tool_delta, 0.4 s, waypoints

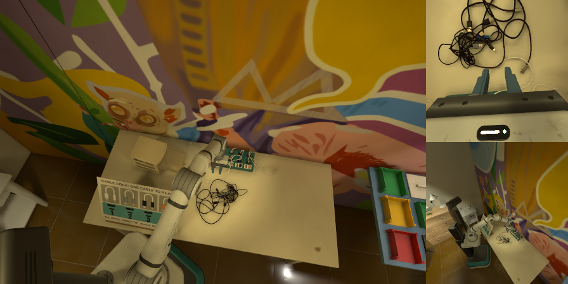R 98 1322 546, 1 95 -30, -98 7 21, 30. Base. Camera 2194, 5 87 49, 100 -6 0

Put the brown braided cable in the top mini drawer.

R495461537549513432496 B500500500
